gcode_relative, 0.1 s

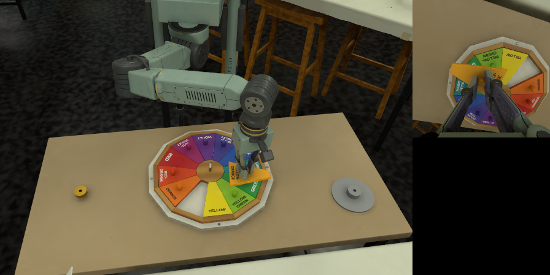R 687 230 107, 0 -3 -100, 49 -87 2, 13. Base. Camera 1287 205 830, -69 -9 -72, -14 99 0

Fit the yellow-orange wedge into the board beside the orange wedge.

G91 G1 X4.4 Y-8.1 Z0.1 A-0.1 B0.0 C4.0 S7.5
